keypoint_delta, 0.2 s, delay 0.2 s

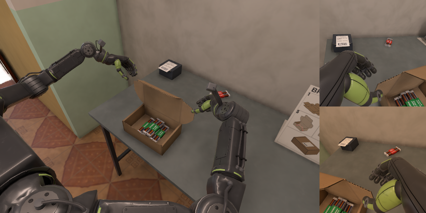R 154 530 545, -59 71 38, 56 2 83, 38, tips 15 20 124, 21 73 126, 4 73 125, -13 74 121, -28 75 109. L -144 530 770, 53 71 -46, -66 0 -76, 38, tips 14 -20 124, 21 -73 125, 4 -73 125, -12 -73 122, -27 -75 110. Base. Camera 759, 0 70 72, 100 0 0

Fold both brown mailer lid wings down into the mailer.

R486523515502500504493501491t500505499i500496499m500497499r500497500l500497500 L521523486504499505495501496t501496500i500502500m500503500r500502500l500502500
